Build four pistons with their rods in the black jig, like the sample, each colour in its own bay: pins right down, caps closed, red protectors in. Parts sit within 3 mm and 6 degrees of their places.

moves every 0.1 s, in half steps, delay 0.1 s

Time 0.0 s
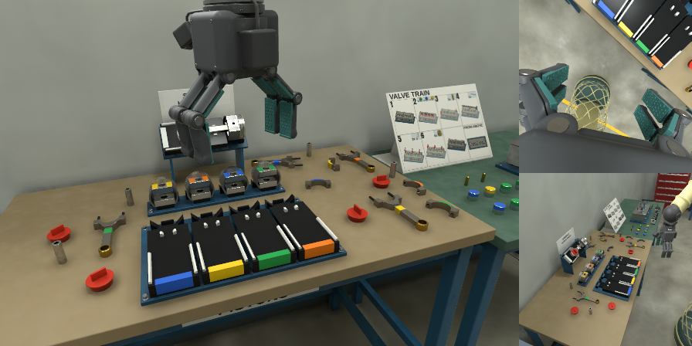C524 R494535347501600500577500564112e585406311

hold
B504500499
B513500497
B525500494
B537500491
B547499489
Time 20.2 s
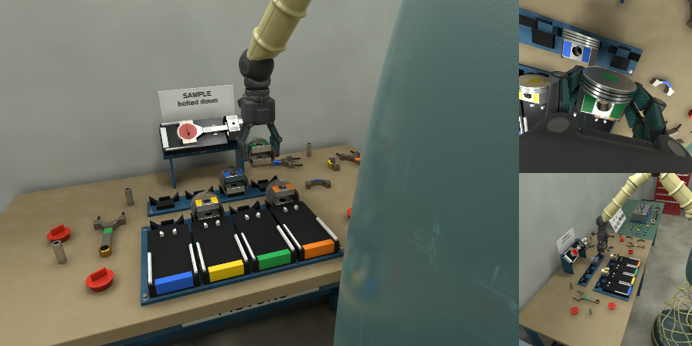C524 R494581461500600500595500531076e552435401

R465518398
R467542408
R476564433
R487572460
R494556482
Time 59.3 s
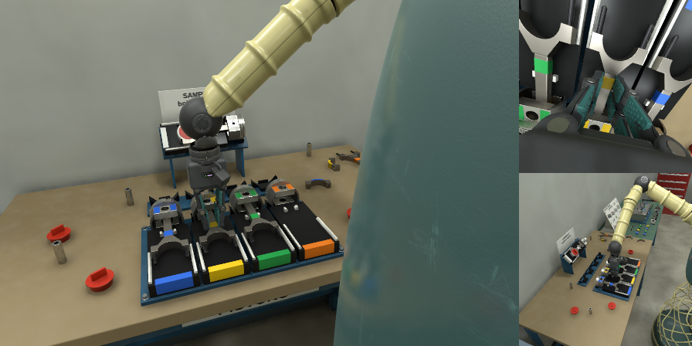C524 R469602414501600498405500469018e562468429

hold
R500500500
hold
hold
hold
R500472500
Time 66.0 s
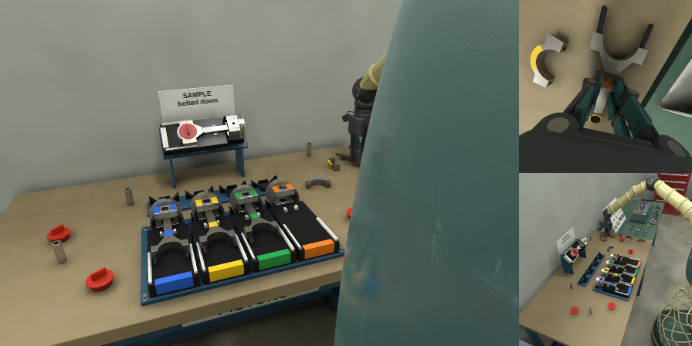C524 R582611524500600500594500533018e617479435

R491452485500490500500
R477448467500468500500
R466458447500446500500
R464470441500436500500e533472479
R467476445500432500500e536482482
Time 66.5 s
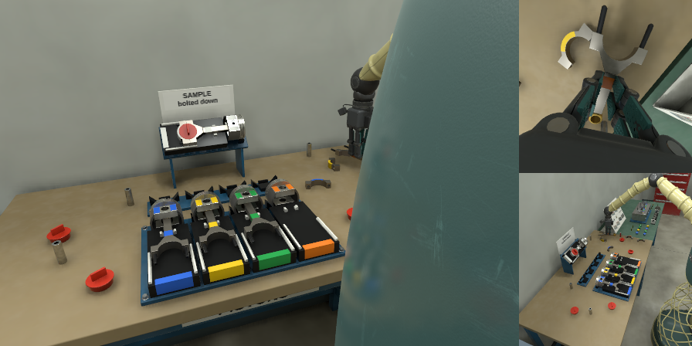C524 R577603517500600500584500555018e620471431

R469482450500428500500e532488485
R468484452500428500500e529492488
R470486453500430500500
R471484455500430500500
R473486456500428500500
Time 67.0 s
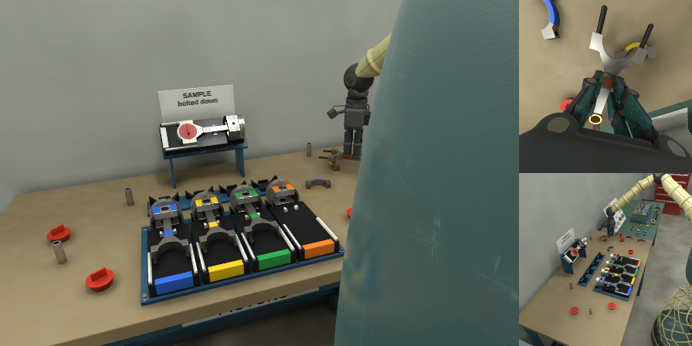C524 R568598502501600500524500597018e630467427

R474488459500430500500e529508493
R474488459500430500500
R474486459499430502500
R472486458499430502500
R473488456500430500500
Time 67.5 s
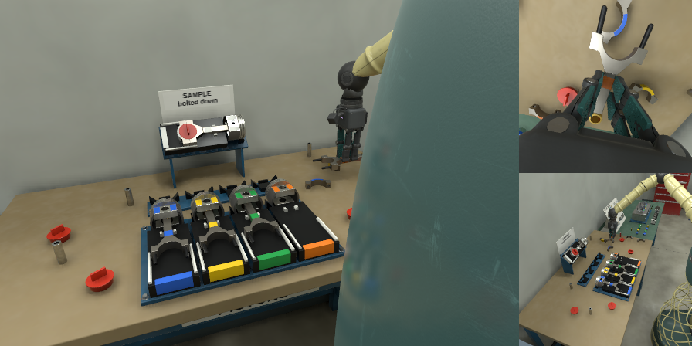C524 R562596492500600500463500593018e635468425

R473488456500428500500e521508496
R473486456500428500500e521510496
R473486456500430500500e517508496
R471486455500430500500e514508497
R469486450500430500500
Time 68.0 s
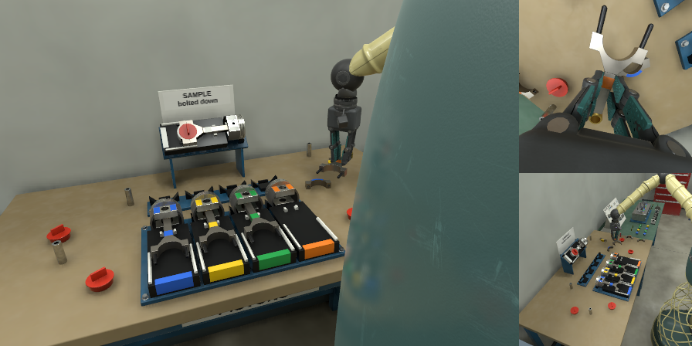C524 R555593480500600501412500548018e640469424

R468486447498430499500
R465484444500430500500
R461484438500436500500e503500499
R456480429498452499500
R452478419497468501500
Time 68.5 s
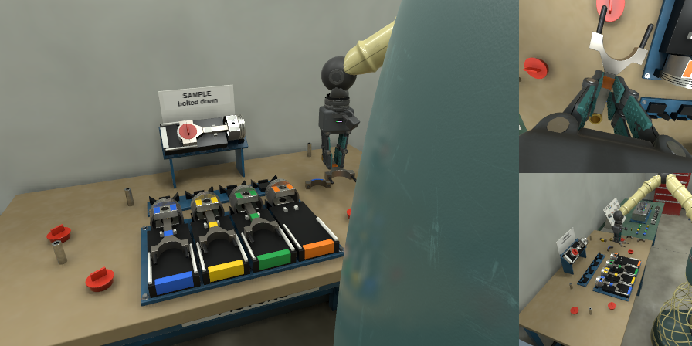C524 R546589465500600501401500483018e641469423

R444476411499484502500e473474497
R442478406e461470499
R442480406498500499500e451466499
R442486406e444466500
R443502409e432476506
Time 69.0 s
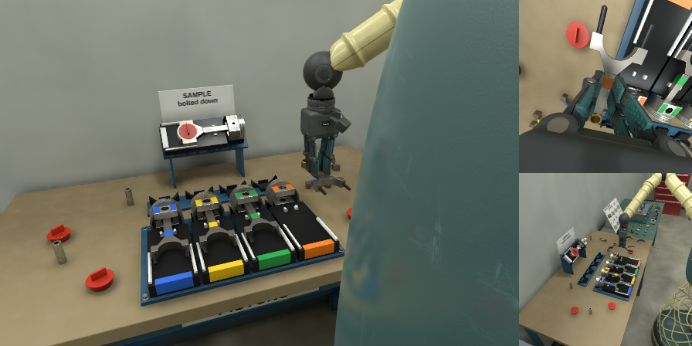C524 R531584441500600501405500468018e631461423

R445522414e425482512
R459550437e427500519
R475566461e441516523
R490554483
R498530495
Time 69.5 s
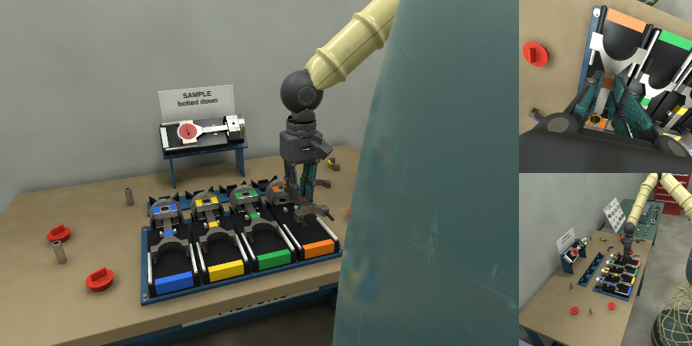C524 R519593421500600500405501468018e612458426

R501508498
R501502498
hold
hold
hold
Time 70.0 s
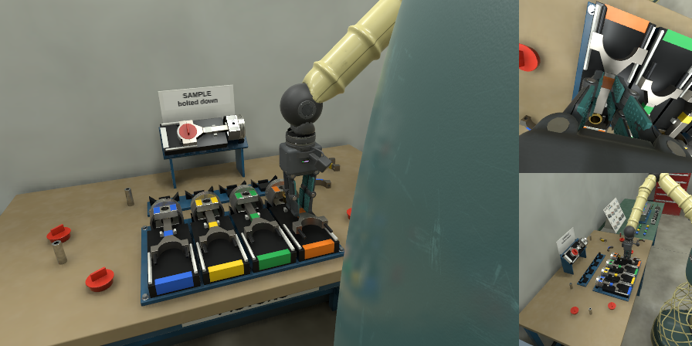C524 R519598420500600500405500468018e609460428

hold
hold
R498496499
R498504499
R497516501
R497520501500502500500
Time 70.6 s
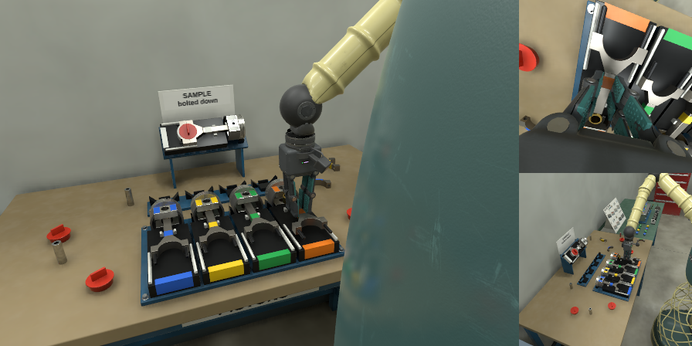C524 R519599421500600500405500468018e609460428

R498514504
R498504506
R497502512
R496502516
R494500515
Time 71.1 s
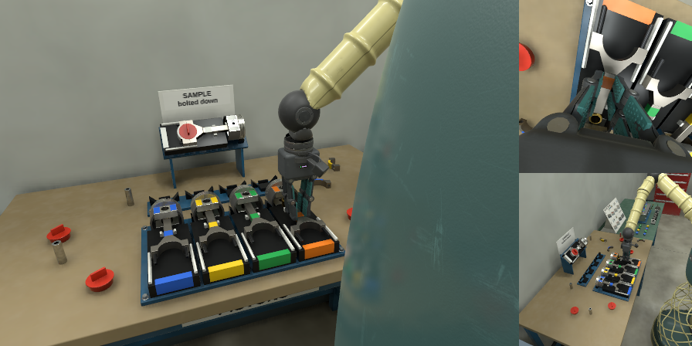C524 R518601423500600499405500469018e607462429

R493500517e501508503
R493500521
R493500523
R493500521
R493500517
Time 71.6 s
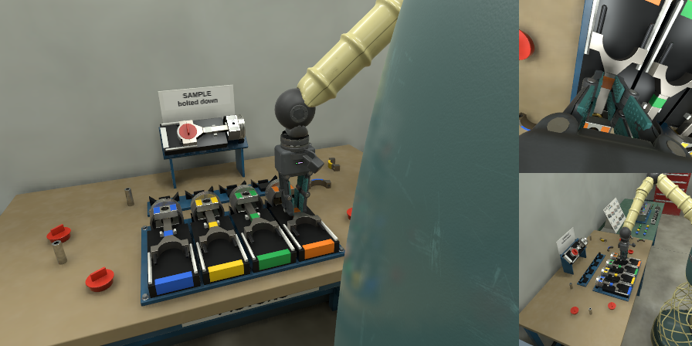C524 R516602428500600499405500469018e607464430

hold
R499502502502500501517
hold
hold
hold
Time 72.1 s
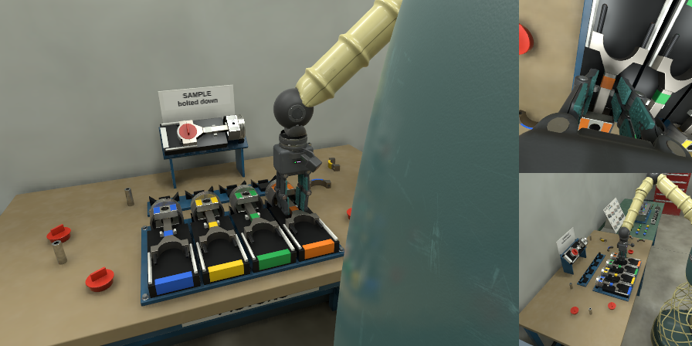C524 R516602430500600500405500469036e606464430

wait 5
R501500498
hold
hold
hold
R496472500
R486446503e514480488
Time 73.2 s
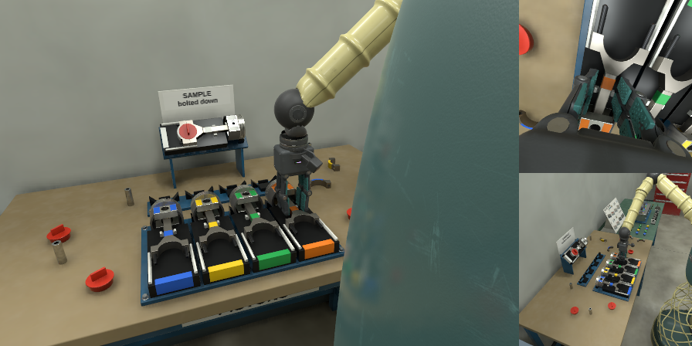C524 R516602429500600500405500469036e607464430

R452442510e483484495
R413452520500500500508e441490501
R389464527e416496504
R384474527e408506507
R387482526e404512505
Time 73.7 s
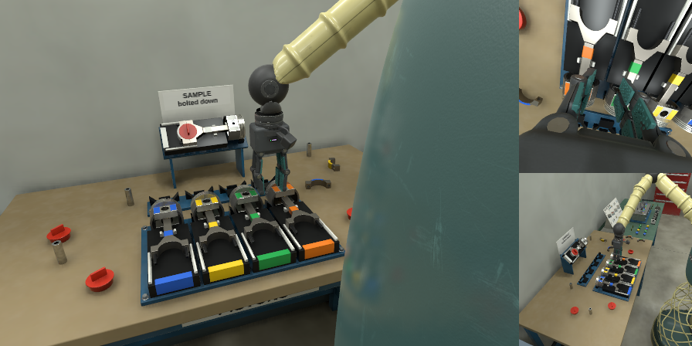C524 R496588434500600500405500469044e592461429

R387490526e403518505
R382498528e403526505
R381500530e402532502
R384504529e403536498
R384508527e400542495
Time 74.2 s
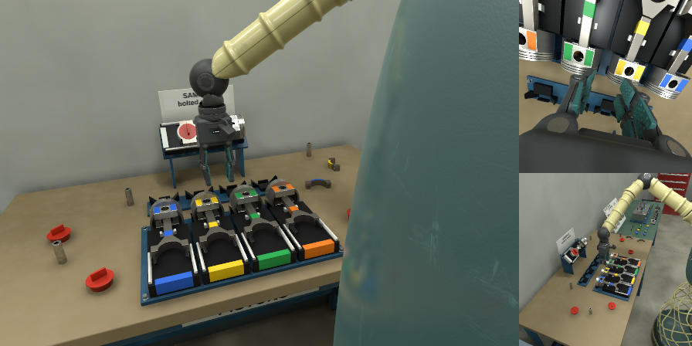C524 R467587441501600500405500469044e570466430

R384510527e399546492
R384512529502498501500e401552489
R384512529
R384514529
R385514530
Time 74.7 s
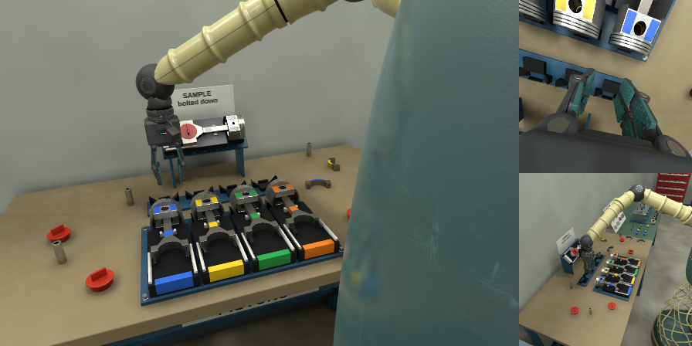C524 R435589448501600499405501468044e541480427

R386516528
R398518526
R417520522
R451518514
R480514507
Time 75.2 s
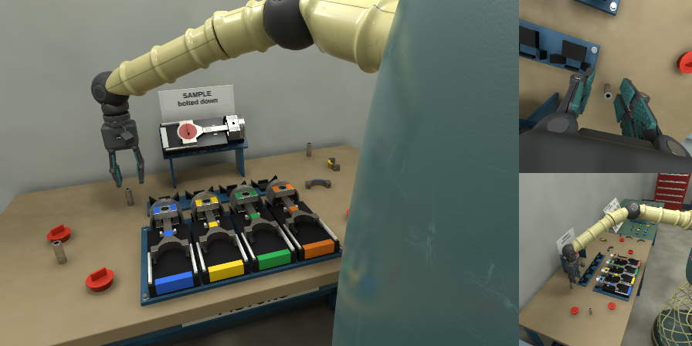C524 R404594454501600499405500468044e512502415

R496508505
hold
hold
hold
hold
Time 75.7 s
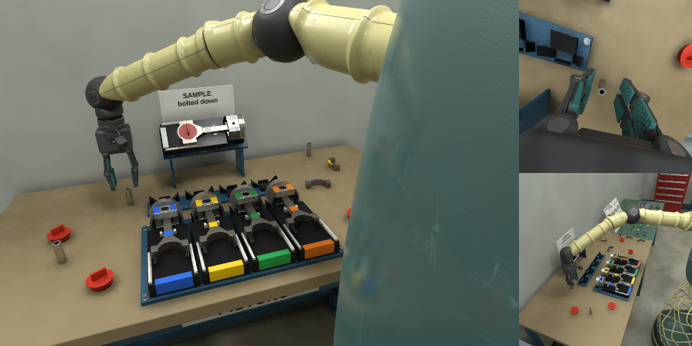C524 R403596455500600500405500468044e511503414

hold
hold
R500522506
R497544512e491542501
R498544510
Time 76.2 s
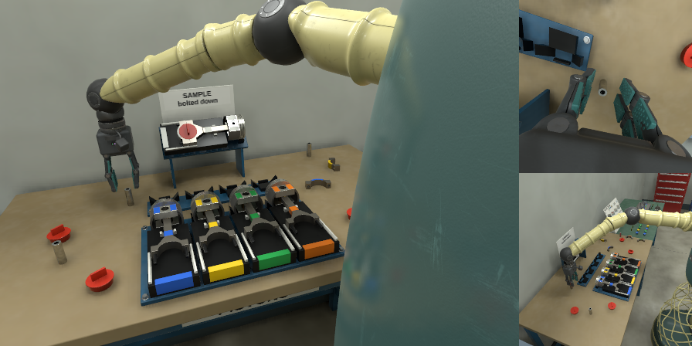C524 R403600456500600500405500468044e510507414

R500528504
R500510500
hold
hold
R500500500500500500466
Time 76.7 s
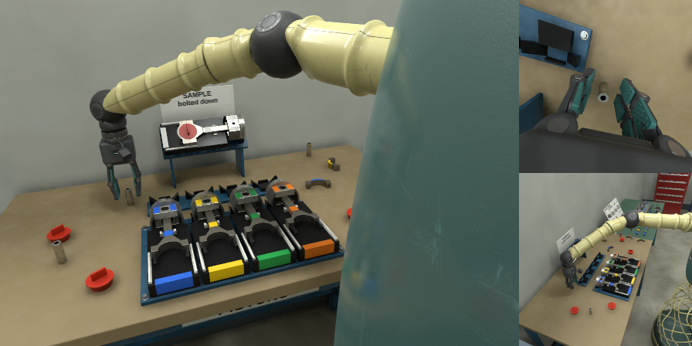C524 R403604457500600500405500468044e509510414

hold
hold
hold
hold
hold
hold
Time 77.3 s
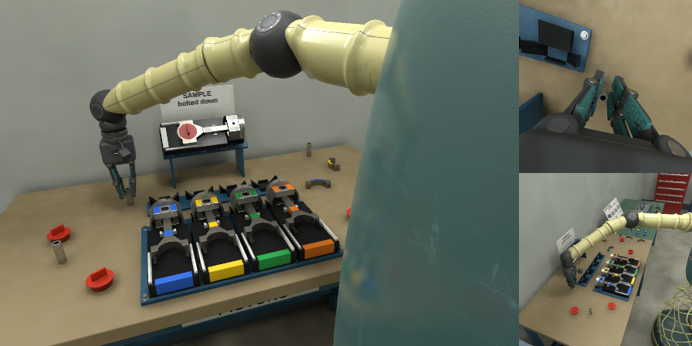C524 R403604457500600500405500468017e509510414

hold
R504474495
R512446488
R532432466
R553436442
R565440434e574404525
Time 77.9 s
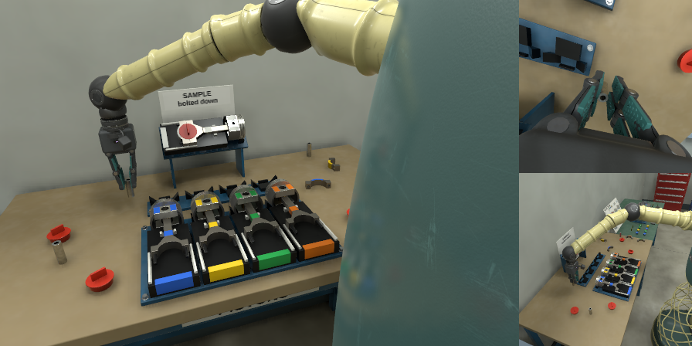C524 R409592450500600501405500468017e519493418

R566444430e575414518
R568450427e569420512
R570456425
R572466422
R572480422
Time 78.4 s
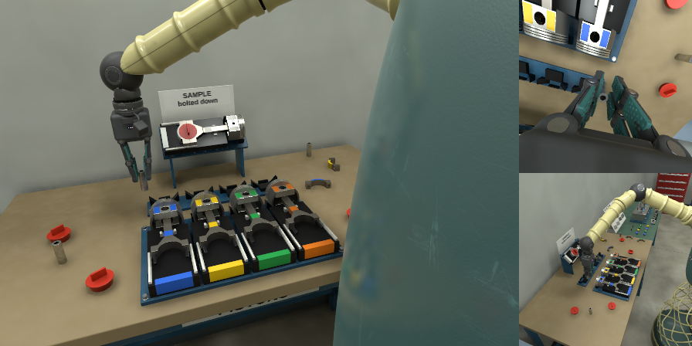C524 R426580432499600501405500468017e535474421

R567502428e548460500
R556518439
R533524462
R513520486
R504512495
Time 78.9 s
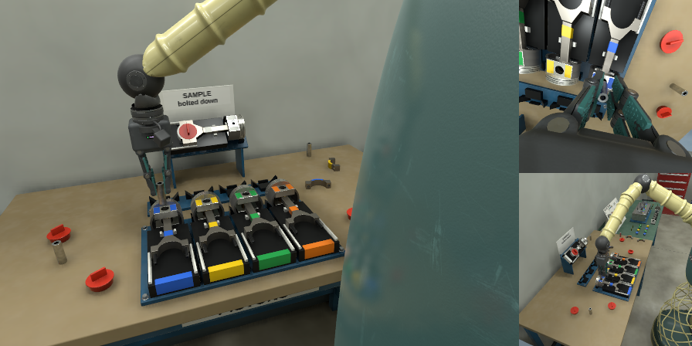C524 R441582417500600500405500468017e545463420

R501504498
R500500500
hold
hold
R499504502
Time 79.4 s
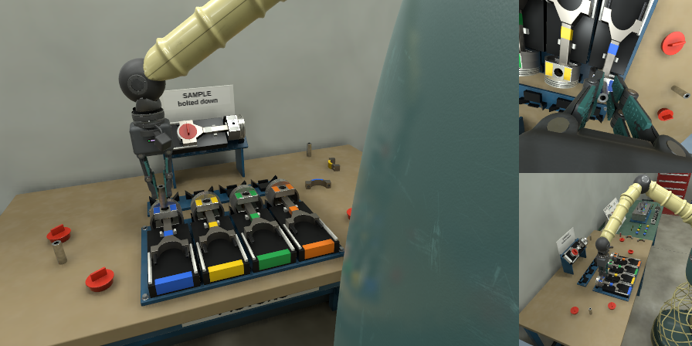C524 R441583417500600500405500468017e545464420

R500510504
R500514504
R499520502
R500528500
R501534498
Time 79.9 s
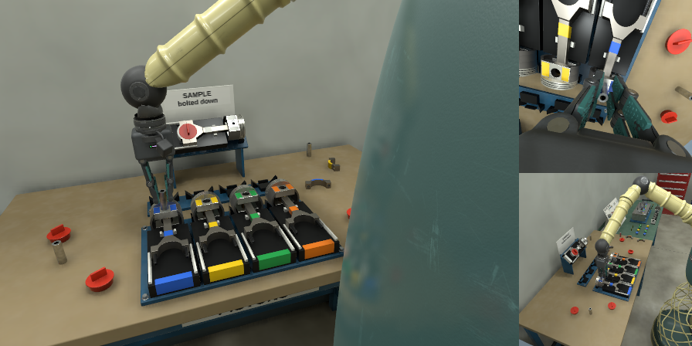C524 R441588418500600500405500468017e543466421

R498536499
R500534500
R500520500
R501506498500500500527
hold
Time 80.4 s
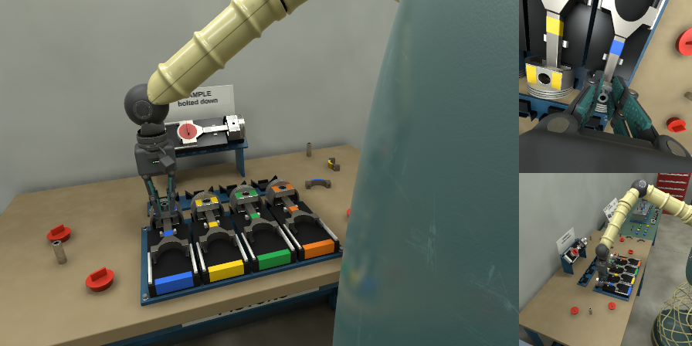C524 R441595418500600500405500468017e541469422

hold
hold
hold
hold
R500480500e510494502
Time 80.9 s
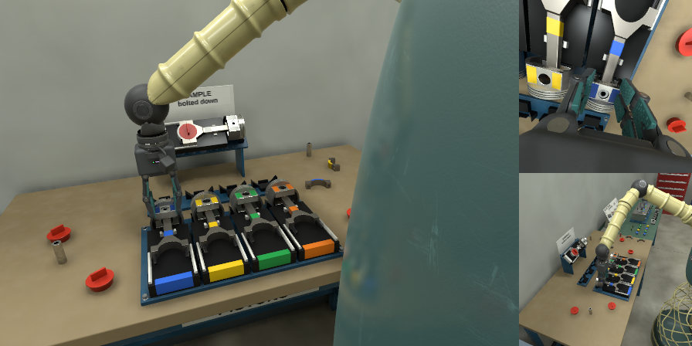C524 R441595418500600500405500468044e541469422

R493462497e512486498
R464466483e481492488
R430482464e445506475
R405496453e421520467
R394506449e412530463
